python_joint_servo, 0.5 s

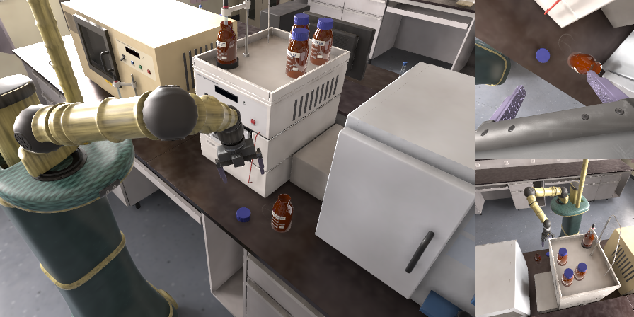R joints -9 68 60 114 86 -51 -10, 380 380 233, 15 16 -98, 72 66 21, 110. Torso joints 937. Camera 819 -249 951, -45 61 -65, 81 59 -1
arm.servo_j([-0.164, 1.187, 1.049, 1.987, 1.503, -0.889, -0.174])
arm.gripper.move(0.110)
torso.move(0.937)

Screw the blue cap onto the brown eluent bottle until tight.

arm.servo_j([-0.276, 1.376, 0.986, 1.749, 1.638, -0.943, -0.778])
